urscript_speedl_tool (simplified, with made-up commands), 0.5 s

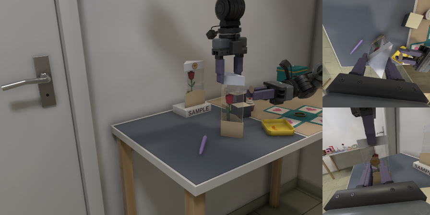R 292 283 943, -95 0 -32, -32 0 95, 24. L 203 215 910, 0 100 -4, 95 1 32, 51. Base. Camera 408, -2 32 95, 100 5 0

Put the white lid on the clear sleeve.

right: speedl(in_tool([0.000, 0.000, 0.000, 0.00, 0.00, 0.00]), a=5)
right: rq_move(194)
left: speedl(in_tool([0.002, 0.001, 0.026, -0.01, 0.07, 0.00]), a=5)
left: rq_move(123)
set_base([0.000, 0.000, 0.000])
